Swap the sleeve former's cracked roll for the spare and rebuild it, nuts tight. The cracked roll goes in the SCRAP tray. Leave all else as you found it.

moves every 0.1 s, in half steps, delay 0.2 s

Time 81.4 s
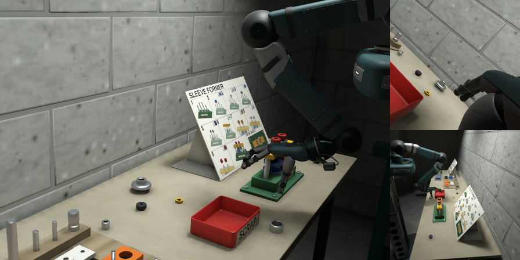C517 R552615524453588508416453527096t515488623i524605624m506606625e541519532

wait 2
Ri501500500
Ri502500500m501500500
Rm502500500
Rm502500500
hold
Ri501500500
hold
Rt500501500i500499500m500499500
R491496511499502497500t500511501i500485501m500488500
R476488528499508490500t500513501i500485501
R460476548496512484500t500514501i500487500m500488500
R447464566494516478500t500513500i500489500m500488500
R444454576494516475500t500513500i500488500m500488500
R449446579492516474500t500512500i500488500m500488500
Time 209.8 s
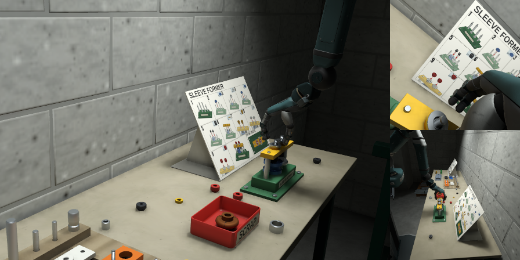C517 R566601572500600500426500567053t515513624i524581626m506580626e604462542

R475512527
R490516508
R499512497
R500504493500498500500
hold
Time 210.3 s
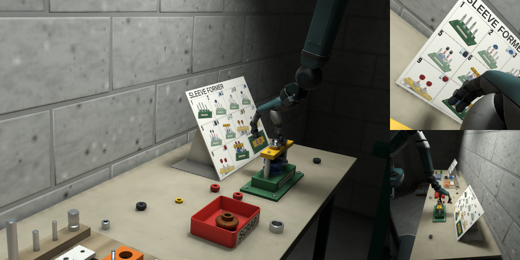C517 R561604579500600500427500568053t515513624i524581626m506580626e602466545

hold
hold
hold
hold
R501500505500502500500
R501498510
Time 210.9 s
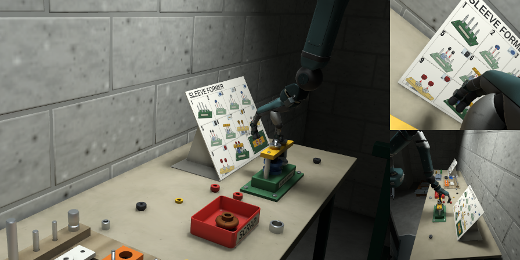C517 R561604578500600500426500567053t515513624i524581626m506580626e602466545

R500492507
R504484498
R519484479
R532490461
R531496444500494500500
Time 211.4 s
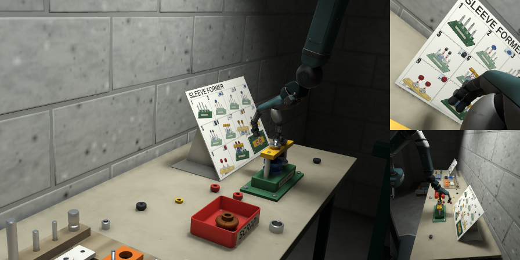C517 R562602577500600500427500568053t515513624i524581626m506580626e604464544

R522500443500492500500
R522500494500502500500
R526500550500516500500
R531500581500522500500
R531500586500520500500
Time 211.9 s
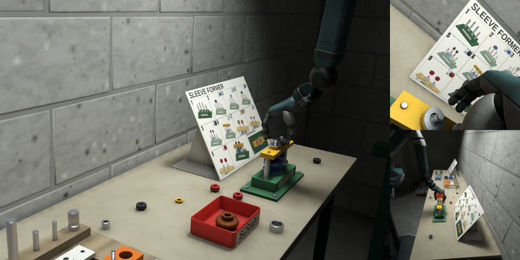C517 R570601573500600500428500569053t515513624i524581626m506580626e606462544

R510502573500514500500
R490506559
R489512535500502500500
R495516513
R499512497
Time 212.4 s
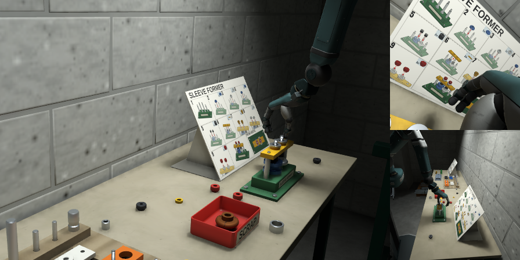C517 R571602590500600500436500577053t515513624i524581626m506580626e609465550

R499504495500498500500
hold
hold
R500500500
hold
hold
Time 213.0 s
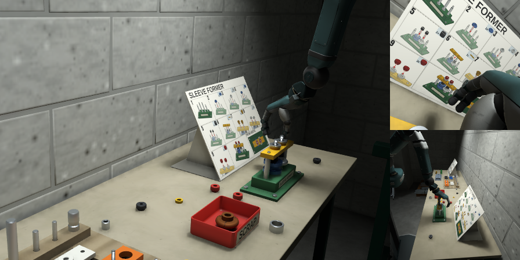C517 R570604589500600500435500576053t515513624i524581626m506580626e608466551

R501500503
R502500504
R500500500
R498500496
hold
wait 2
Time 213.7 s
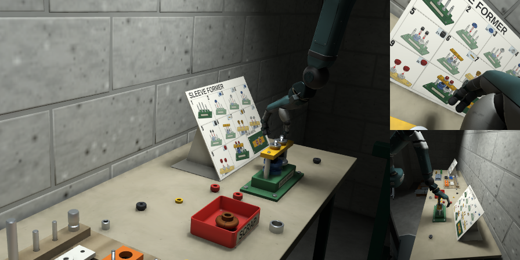C517 R570604589500600500435500576053t515513624i524581626m506580626e608467551

hold
hold
R501500503
R501500505
R499500502
R498500496
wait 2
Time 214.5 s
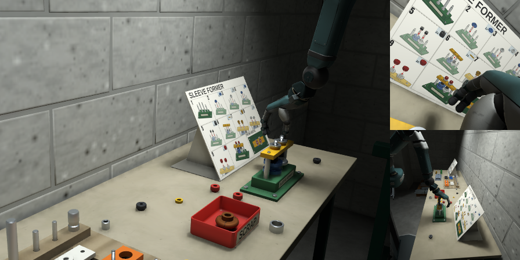C517 R570604589500600500435500576053t515513624i524581626m506580626e608467551

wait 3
R503500502
R505500503
R502500501
R499500497
R498500496
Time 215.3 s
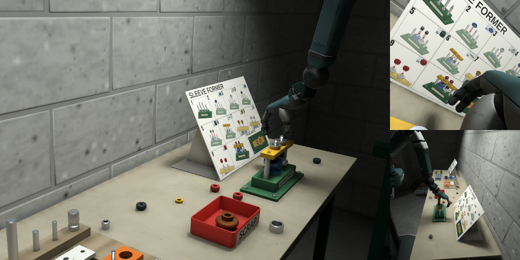C517 R571604590500600500436500576053t515513624i524581626m506580626e608467551

R499500497
hold
hold
hold
R503500506
R506498510500502500500
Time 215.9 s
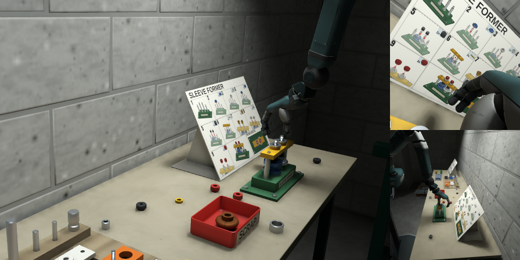C517 R570604589500600500435500576053t515513624i524581626m506580626e608467551

R503490506
R502482497
R510484476500498500500
R521490457500496500500
R516496445500494500500
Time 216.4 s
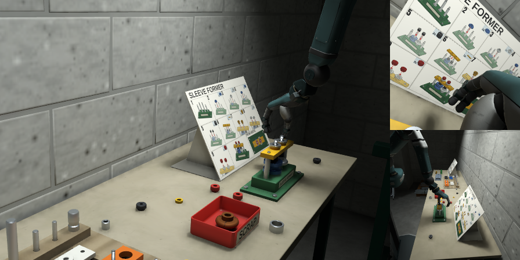C517 R571602590500600500436500577053t515513624i524581626m506580626e609465550

R502500441500490500500
R471504450500486500500
R446506466500484500500
R455512482
R480518495
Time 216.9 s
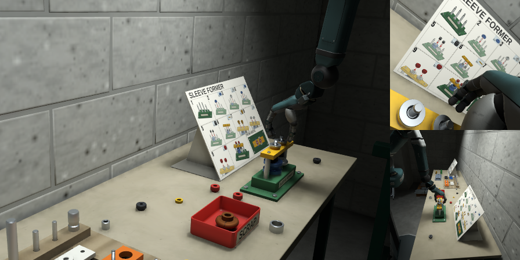C517 R570601577500600500430500571053t515513624i524581626m506580626e608462546

R496514502
R500504504
hold
hold
hold
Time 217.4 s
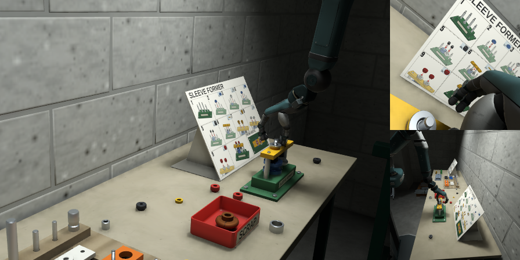C517 R566604576500600500428500569053t515513624i524581626m506580626e604465546

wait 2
R499500495
R499498490500498500500
R500490493
R506484501500500500500
R531486511500508500500
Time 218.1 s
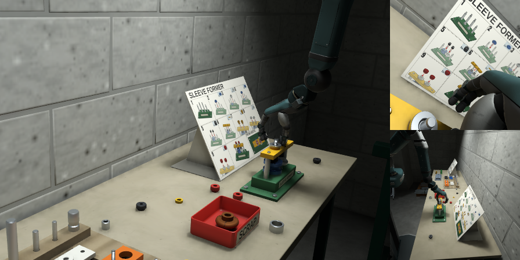C517 R566604575500600500427500569053t515513624i524581626m506580626e603465545

R553490520500514500500
R544496517500512500500
hold
hold
hold
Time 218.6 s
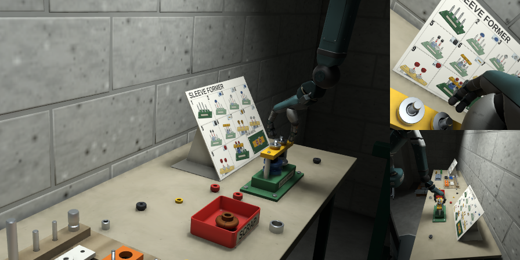C517 R574601578500600500432500574053t515513624i524581626m506580626e608462546

R473502491500492500500
R447504483500486500500
R454512487500488500500
R480518495500496500500
R499514502
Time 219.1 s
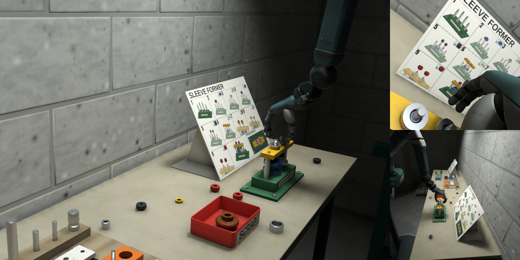C517 R569601576500600500429500570053t515513624i524581626m506580626e606463545

R501504505
hold
hold
hold
hold
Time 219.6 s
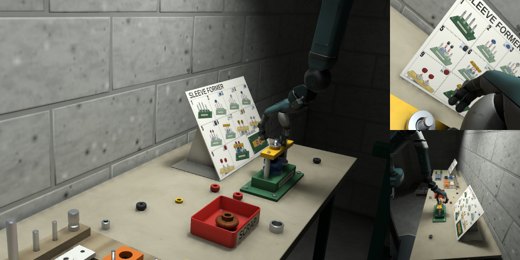C517 R566604576500600500428500569053t515513624i524581626m506580626e604465546

hold
hold
R499500495
R499498490
R500492493
R504484500
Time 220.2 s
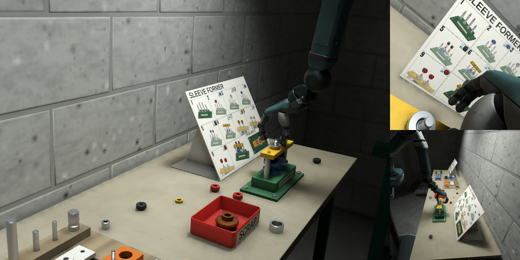C517 R566604576500600500427500569053t515513624i524581626m506580626e604465545

R531484511500508500500
R553490520500514500500
R542496516
R519500507
R503500502
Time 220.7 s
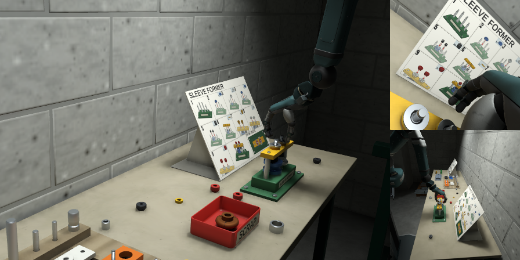C517 R573601577500600500432500573053t515513624i524581626m506580626e608462546

hold
hold
hold
R470502492500494500500
R446506482500488500500
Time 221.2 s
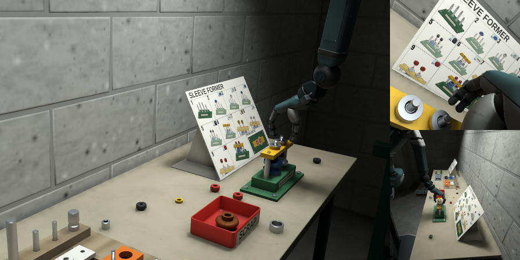C517 R574601578500600500432500573053t515513624i524581626m506580626e609462546

R455514485500490500500
R481518493500496500500
R498512503
R501504505
hold
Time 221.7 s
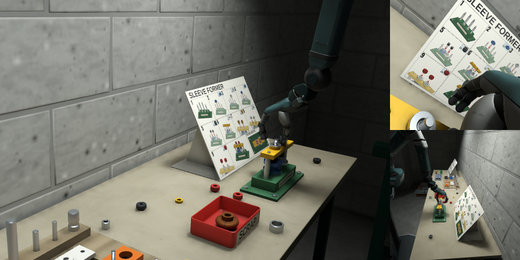C517 R566604575500600500427500569053t515513624i524581626m506580626e604465545

R499500502
hold
hold
hold
hold
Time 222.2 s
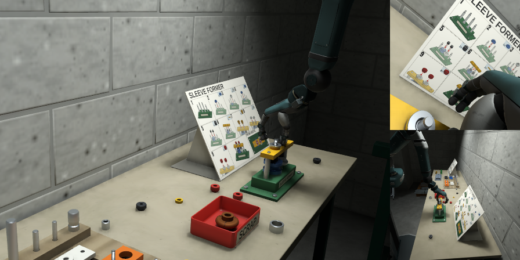C517 R566604576500600500428500569053t515513624i524581626m506580626e604465546

R500500493
R499498490500498500500
R500490493
R504484500500502500500
R531484511500508500500
R553490517500514500500
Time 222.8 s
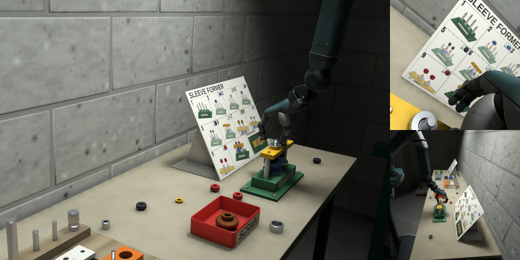C517 R566603575500600500427500568053t515513624i524581626m506580626e605464544

R543496514
hold
hold
hold
R522502506500506500500
